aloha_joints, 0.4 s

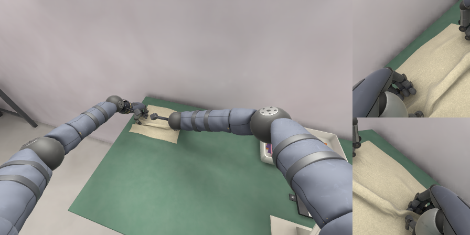R joints 73 6 -111 65 39 -57 100, 634 -1 13, 4 6 -100, 98 -21 3, 3, tips 17 44 118, 21 59 123, 4 66 123, -13 67 122, -28 67 110. L joints 57 25 -67 49 75 -39 -13, 695 183 15, -1 -7 -100, -88 48 -2, 34, tips 16 -20 124, 21 -67 125, 4 -71 124, -13 -69 122, -28 -71 109. Torso joints 801. Base. Head 0 48. Camera 126 0 661, 67 0 -74, 0 -100 0
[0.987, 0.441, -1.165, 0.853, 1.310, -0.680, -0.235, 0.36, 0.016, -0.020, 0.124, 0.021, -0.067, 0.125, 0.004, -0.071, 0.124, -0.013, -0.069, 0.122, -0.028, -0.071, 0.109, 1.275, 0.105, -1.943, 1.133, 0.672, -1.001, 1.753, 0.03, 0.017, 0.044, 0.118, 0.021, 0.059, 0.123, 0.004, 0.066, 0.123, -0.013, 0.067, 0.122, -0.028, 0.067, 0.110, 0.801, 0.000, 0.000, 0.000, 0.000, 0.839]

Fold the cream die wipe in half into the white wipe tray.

[0.981, 0.429, -1.158, 0.829, 1.323, -0.666, -0.264, 0.21, 0.016, -0.023, 0.124, 0.021, -0.068, 0.125, 0.004, -0.070, 0.125, -0.013, -0.066, 0.122, -0.028, -0.069, 0.109, 1.270, 0.102, -1.942, 1.121, 0.679, -0.993, 1.747, 0.11, 0.015, 0.034, 0.123, 0.021, 0.058, 0.124, 0.004, 0.063, 0.124, -0.013, 0.058, 0.122, -0.028, 0.060, 0.110, 0.801, 0.000, 0.000, -0.001, 0.000, 0.839]
